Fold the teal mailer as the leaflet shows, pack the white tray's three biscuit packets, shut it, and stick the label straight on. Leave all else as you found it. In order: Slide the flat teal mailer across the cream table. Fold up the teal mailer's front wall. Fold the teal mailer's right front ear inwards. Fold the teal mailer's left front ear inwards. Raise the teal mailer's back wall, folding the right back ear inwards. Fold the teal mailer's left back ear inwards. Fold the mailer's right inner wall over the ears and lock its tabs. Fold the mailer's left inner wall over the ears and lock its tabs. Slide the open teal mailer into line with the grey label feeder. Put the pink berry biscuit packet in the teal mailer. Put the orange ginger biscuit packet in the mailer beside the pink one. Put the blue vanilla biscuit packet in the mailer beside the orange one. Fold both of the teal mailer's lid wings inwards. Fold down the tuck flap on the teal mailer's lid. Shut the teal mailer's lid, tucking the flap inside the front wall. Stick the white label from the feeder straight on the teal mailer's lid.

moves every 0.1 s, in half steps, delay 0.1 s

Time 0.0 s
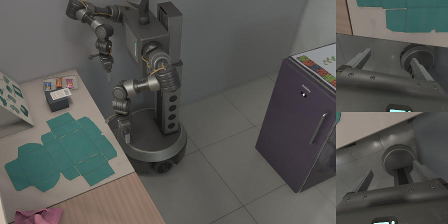C543 R416824675500600500460500592110e374735714 L453834560500600500460500592110e509739561

hold
R500498500 L500498500
R500492500e500492500 L500492500e500492500
R500482500e500482500 L500482500e500482500
R501472502e500472500 L501472502e500472500
R501464502e500464500 L501464502e500464500
R500456500e500458500 L501456502e500458500
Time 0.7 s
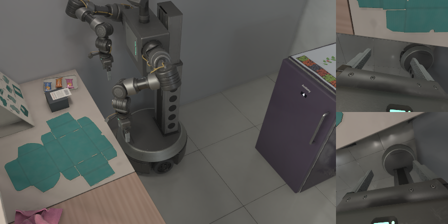C543 R416820675500600500460500592110e374730714 L453830560500600500460500592110e509734561

R500448500e501452502 L500448500e501452502
R500444500e502448504 L500444500e502450504
R501450502e501452502 L500448500e501454502
R501456502e500454500 L500454500e500456500
R498458501e500456500 L500458500e499456498
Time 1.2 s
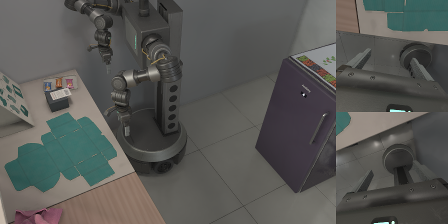C543 R416809675500600500460500592110e374720715 L453818560500600500460500592110e509725562

R498456501e500456500 L500456500e500454500
R500454500e500454500 L501454502e500454500
R501456502e499456498 L499456503e500456500
R500454500e500454500 L501454502e500456500
R500456500e500456500 L500454500e500456500
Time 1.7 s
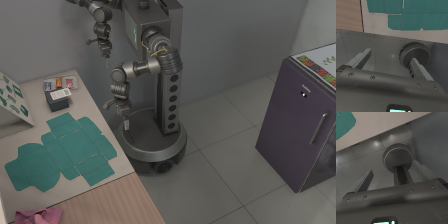C543 R416798675500600500460500592110e374709715 L453808560500600500460500592110e509714561

R500456500e500456500 L500456500e500456500
R501454502e500456500 L500454500e500454500
R500454500e500454500 L500454500e500454500
R500456500e500456500 L500456500e499456498
R500454500e500454500 L500456500e500454500
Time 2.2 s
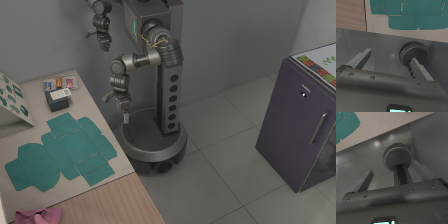C543 R416786675500600500460500592110e374696715 L453795560500600500460500592110e509700561

R500456500e500456500 L498456501e500454500
R500458500e500456500 L498456501e500456500
R499460503e499460498 L501458502e499458498
R499452503e500454500 L501452502e500454500
R500452500e500452500 L501452502e500454500
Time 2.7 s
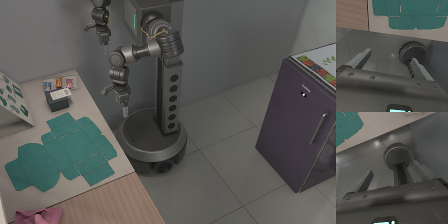C543 R416775675500600500460500592110e374685715 L453785560500600500460500592110e509689561

R500452500e500452500 L500452500e500454500
R500454500e500454500 L500454500e500454500
R500454500e500454500 L500454500e500454500
R500456500e500456500 L500456500e500454500
R501456502e500456500 L500456500e500456500
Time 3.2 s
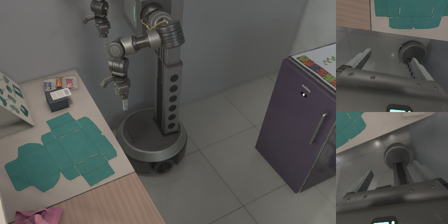C543 R416764675500600500460500592110e374676715 L453774560500600500460500592110e509680561

R501456502e500456500 L500456500e500456500
R500456500e500456500 L501454502e500456500
R500462500e499460498 L501460502e499458498
R500470500e498466496 L500468500e496462497
R500478500e498476496 L498478501e496474497
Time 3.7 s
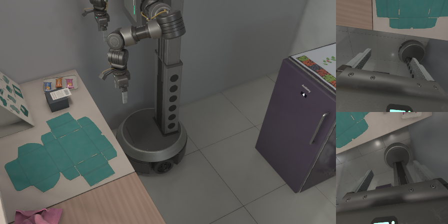C543 R416754675500600500460500592110e374665714 L453763560500600500460500592110e509669561

R500488500e499486498 Le499486498
L500496500
hold
hold
hold
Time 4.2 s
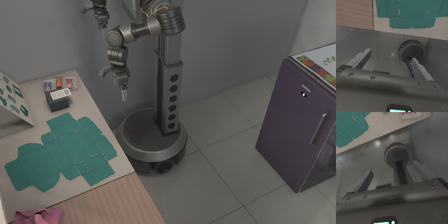C543 R416751675500600500460500592110e374662714 L453761560500600500460500592110e509666561

B500500502
B500500506
B500500513
R500498500 B500500520
B500500527
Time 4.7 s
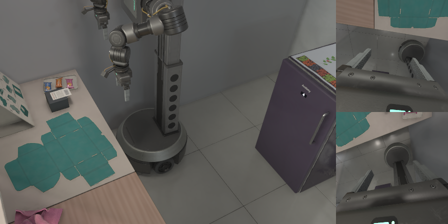C543 R417751673500600500457500590110e374662710 L458760559500600500457500590110e514666562

L504500500 B500500533
B500500539
B500500545
B500500550
R502500499 B500500556
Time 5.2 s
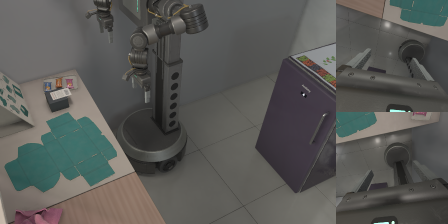C543 R425751663500600500444500583110e376661693 L483761557500600500444500583110e538666568

B500500562
B500500566
L504498501 B500500569
L502498502 B500500573
B500500577
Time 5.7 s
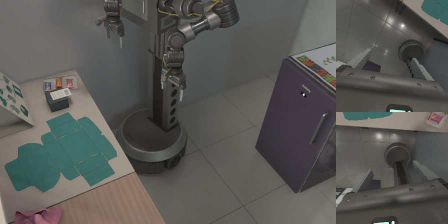C543 R439751650500600500427500568110e383662672 L519761561500600500427500568110e566666582

R500498502 B500500579
B500500581
B500500583
B500500585
L502500502 B500500585
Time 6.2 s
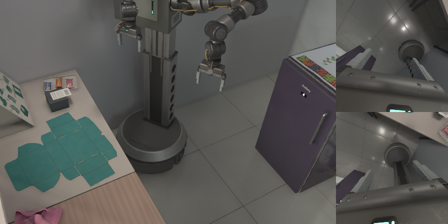C543 R463751639500600500408500540110e405661639 L568761581500600500408500540110e608666620

B500500584
L499498502 B500500584
B500500583
B500500582
B500500579
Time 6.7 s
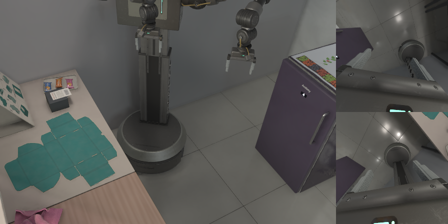C543 R485751636500600500401500512110e427661621 L603761611500600500401500512110e629666655

B500500575
B500500573
B500500570
B500500565
B500500561
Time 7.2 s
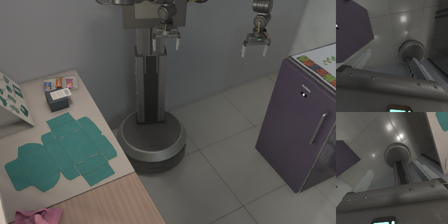C543 R507751640500600500401500484110e456661609 L627761648500600500401500484110e640666698

B500500557
L499500498 B500500551
B500500544
R497500499 L498498497 B500500539
B500500532
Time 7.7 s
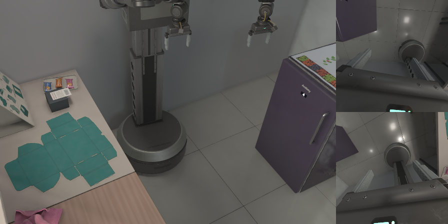C543 R522751646500600500407500464110e481661605 L638761679500600500407500464110e639666735

B500500526
L497500499 B500500520
B500500513
R497500499 L498500496 B500500506
B503500501
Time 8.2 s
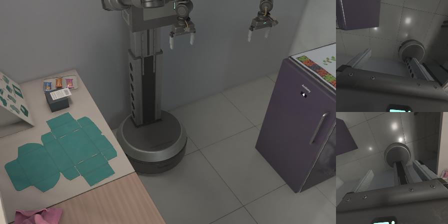C543 R527751649500600500409500458110e489661605 L640761689500600500409500458110e638666745

B512500499
R500500496 B523500499
B533500499
B542500499
B551500499
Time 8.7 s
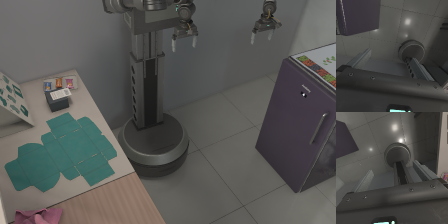C543 R532751637500600500409500458110e494661593 L645760676500600500409500458110e644666732

B558500499
B562500499
B565500499
B567500499
B567500499
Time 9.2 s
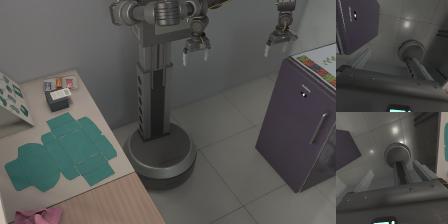C543 R546751605500600500409500458110e508661562 L660760644500600500409500458110e658665700

B565500499
B561500499
B556500499
B548500499
B540500499
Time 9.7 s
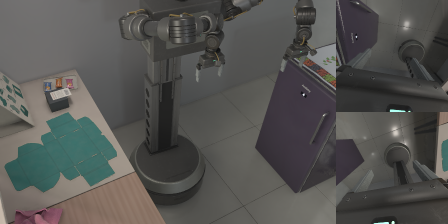C543 R560751575500600500409500459110e521661533 L673761614500600500409500459110e671665671

B530500500
B520500500
hold
B502500497
B499500492
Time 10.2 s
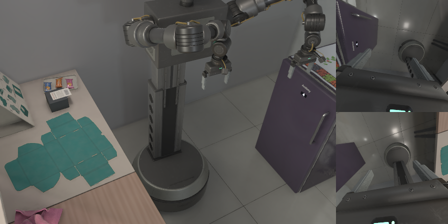C543 R563751567500600500409500459110e524661524 L677761605500600500409500459110e675665661

B500500484
B500500476
B500500469
R499502494 L499500494 B500500463
B500500457
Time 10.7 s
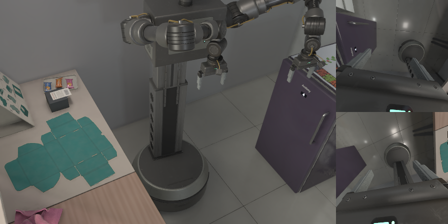C543 R557751563500600500405500468110e514661524 L674761591500600500405500468110e677665647

B500500450
L497498500 B500500445
R497500500 B500500439
B500500435
B500500429
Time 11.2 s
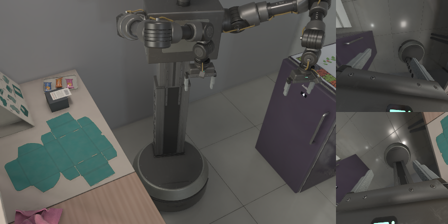C543 R542751559500600500401500486110e496661527 L662760563500600500401500486110e677665621

B500500426
L497498500 B500500423
B500500421
B500500419
B500500418
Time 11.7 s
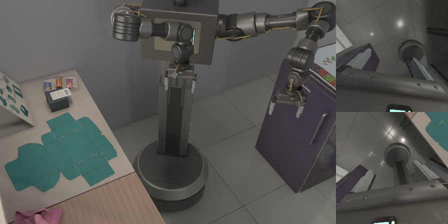C543 R517751556500600500402500518110e461661542 L632760522500600500402500518110e663665568

B500500416
B500500415
B500500416
B500500417
B500500420
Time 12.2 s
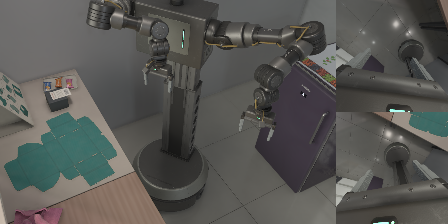C543 R492751561500600500412500548110e435661566 L592761493500600500412500548110e635665528

B500500422
B500500424
B500500429
B500500433
B500500438
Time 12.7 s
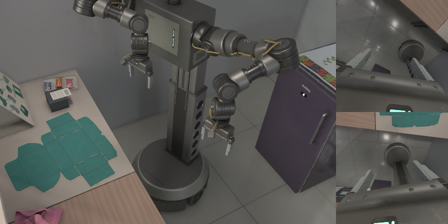C543 R475751571500600500427500569110e421661587 L553760480500600500427500569110e607665504

L502500502 B500500442
B500500448
B500500454
B500500460
B500500467
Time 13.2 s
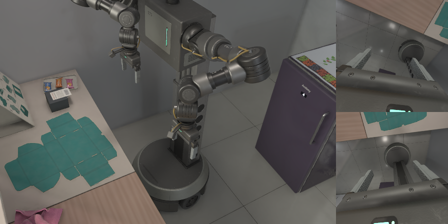C543 R463751581500600500442500582110e414661609 L522761477500600500442500582110e579665489

L503500501 B500500474
B500500481
B500500488
R504498499 L504500499
hold
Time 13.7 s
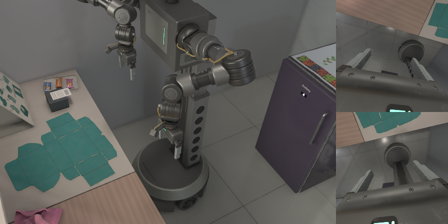C543 R459751586500600500449500586110e412661619 L510761477500600500449500586110e565665485

R502500499
hold
hold
R498500501 L499498503
hold
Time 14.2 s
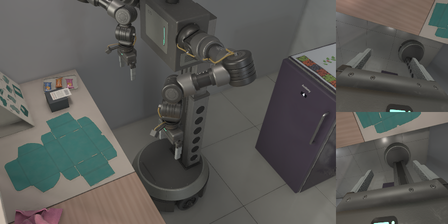C543 R459751586500600500449500586110e412661619 L510761477500600500449500586110e566666485

hold
hold
E492503
E468513
E434526
E403538
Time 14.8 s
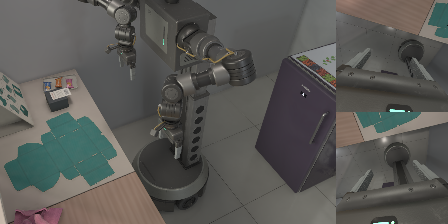C543 R459751586500600500449500586110e412661619 L510760477500600500449500586110e566665485

E387544
E390543
E411535
E445521
hold
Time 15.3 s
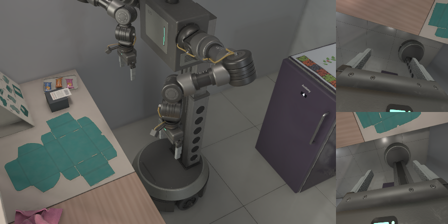C543 R459751586500600500449500586110e412661619 L510760477500600500449500586110e566665485

hold
hold
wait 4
R501500498500502500500
R503500495499508497500
R509502489497514493500
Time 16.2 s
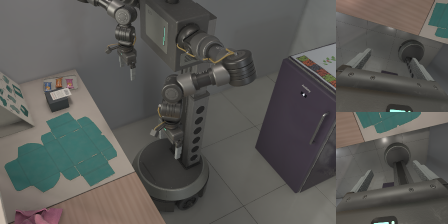C543 R459751586500600500449500586110e412661619 L510760477500600500449500586110e566665485

R512504484494522490500
R514504476494530487500
R516502470494538483500
R518502462494546478500
R518504457494554475500
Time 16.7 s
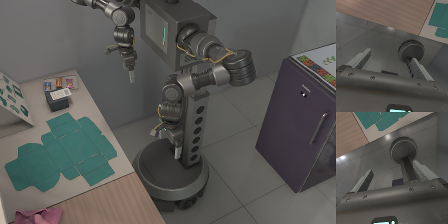C543 R462751581509600496468507595110e409666619 L510760477500600500449500586110e566665485

R520504451494562471500
R518502446496568467500
R512500440499576462500
R507502437504582458500
R500502433506586455500
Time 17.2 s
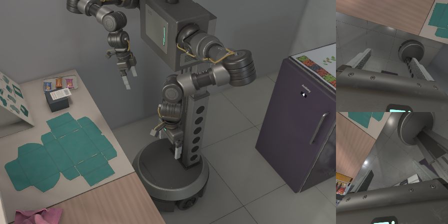C543 R467752567530594481531509594110e401682622 L510760477500600500449500586110e566665485

R492504430510592452500
R483506427514596445500e474574524
R473508428519600441500e476580525
R460514430522602439500e479584527
R448520434524604435500e483586529
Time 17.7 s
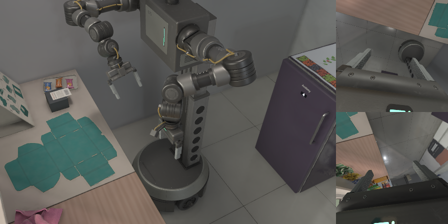C543 R463754549545580460587472542110e395701627 L510760477500600500449500586110e566665485

R436532439527604430500e485594537
R424540443529606427500e489590538
R416554453532604426500e495594539
R409564462533604424500e501594542
R404572473533604424500e504590544
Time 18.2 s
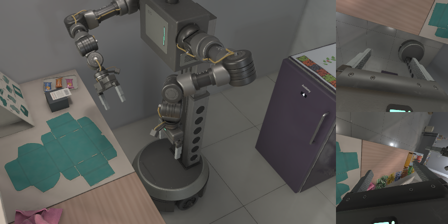C543 R446763535543566438552426457110e393723636 L510760477500600500449500586110e566666485

R391584484531604423500e506584548
R362592490528610426500e508578549
R336600503525616431500e510570550
R323608520522618436500e510564550
R326616543519614441500e513560549
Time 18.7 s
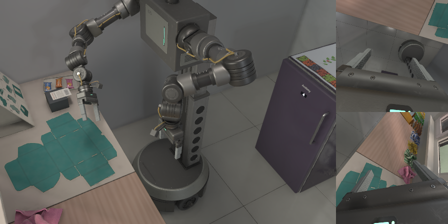C543 R417783532521562425459436435110e395738646 L510760477500600500449500586110e566665485

R334620564515612444500e515558549
R349620582512606449500e516552547
R367616595509600457500e516546544
R382610605508594463500e515540541
R398602609505586468500e516536540
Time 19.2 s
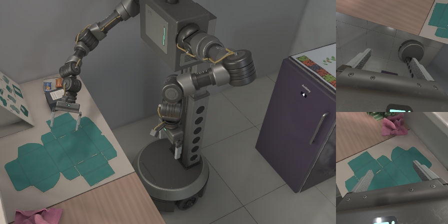C543 R378812548483571432403477500110e398752657 L510760477500600500449500586110e566666485

R411592610504580474500e515532537
R427582608503572479500e516528533
R442570598502562485500e511522528
R455558587503552488500e512518523
R464546572501542491500e509514520
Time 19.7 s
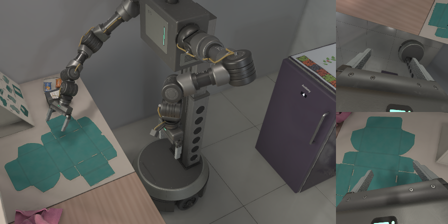C543 R357836576460580455423497564110e402760667 L510760477500600500449500586110e566665485

R474534556501532494500e507510516
R483522536500520496500
R493512519501510498500
hold
R502500501
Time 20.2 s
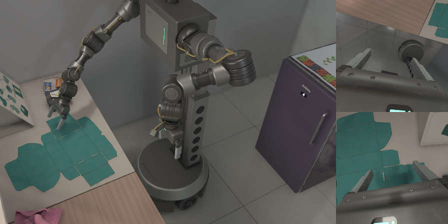C543 R352842587456582464437500578110e403762669 L510760477500600500449500586110e566666485

R500498500
hold
hold
L500502500
L499506495501498503500
L497512489500496507500
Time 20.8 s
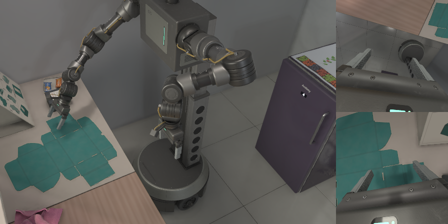C543 R352842587455582464437500578110e403762669 L510761477500600500449500586110e566666485

L497520482500494512500
L496528475500492516500e536540498
L495538469500490519500e540550498
L493548465501488522500e540564498
L488558465500488523500e540584498
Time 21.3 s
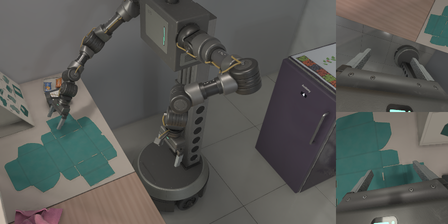C543 R352842587455582464437500578110e403762669 L509767471488599500444493582110e572674484

L484570465499486525500e541594501
L481584465498486527500e539606505
L473596470496484526500e526620504
L462606478497486524500e514630508
L452620488498486522500e500636512
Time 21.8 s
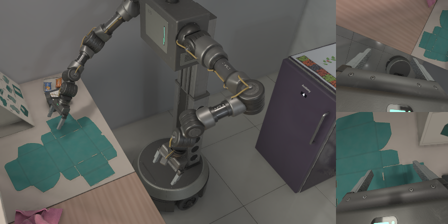C543 R352842587455582464437500578110e404761669 L505787463467594497437481575110e581697485

L436626499498488520500e480640514
L419630515497492517500e461640519
L403632531496496514500e440642523
L388630548496498511500e424634527
L373622564495502509500e408624529
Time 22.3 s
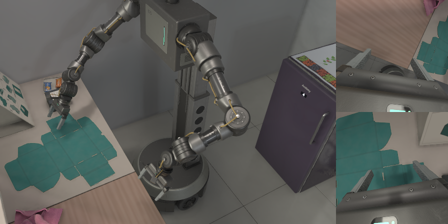C543 R352842587455582464437500578110e403762669 L483822467453588493436472571110e571739490

L362606576494506506500e395610533
L352594589491512504500e380598538
L345576597487514502500e372584540
L344558603486518501500e367568544
L348540603484518500500e369552545
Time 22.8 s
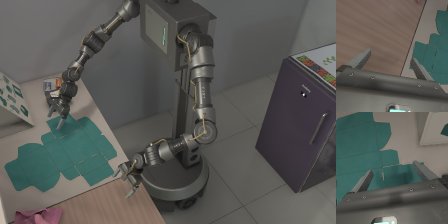C543 R352842587455582464437500578110e403762669 L448844488450586491444475579110e541762499

L355524600481520500500e372536547
L367510595481520500500e379522547
L378498588481520500500e387512545
L389488581481518500500e398504542
L403484570481516500500e411500540
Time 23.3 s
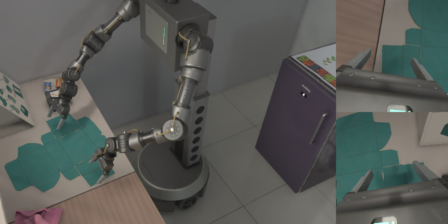C543 R352842587455582464437500578110e403762669 L415847511448585487458489590110e512767510

L419480559483514501500e426494535
L436482548485512502500e440492530
L453484537487510502500
L466486526
L481492512497502501500
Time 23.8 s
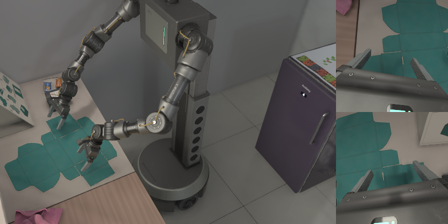C543 R352842587455582464437500578110e403762669 L400843522446582482467499594110e498766517

hold
hold
hold
R500514500500500500475 L502514501500502500475
R502528501500500500460 L500528500500502500460
R503536499500500500460 L501536498498500499460
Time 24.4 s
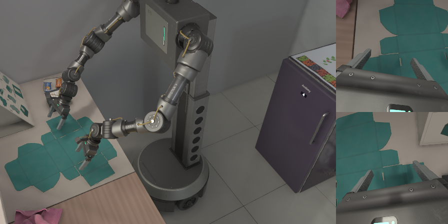C543 R352844587456582464437500578110e404763668 L399844523446582482468500595101e497766519

R501536498500502500460 L499534497500500500460
R501536498500502500460 L501536498500500500460
R502536501500500500460 L501536498500500500460
R504536500500500500460 L501536498500500500460
R503536502500500500460 L499534497499500502463
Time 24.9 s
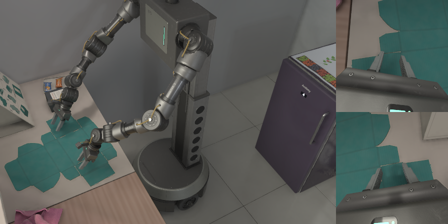C543 R352853586455582464437500578041e408765662 L399853522446582482468500595029e494768524

R503532499500500500466 L500532500
R500528500 L501528498
R501522498 L500524500
R500520500 L500520500
L502512501
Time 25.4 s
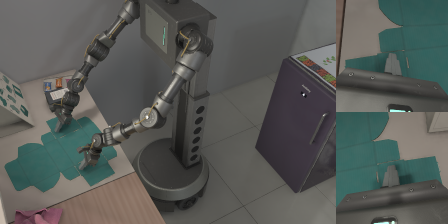C543 R352860586455582464437500578000e412766654 L399860522445582482468500595000e491769529

R499510502500500500500
hold
hold
R522510513 L518510508
R547510526500500500500 L535510519500500500500
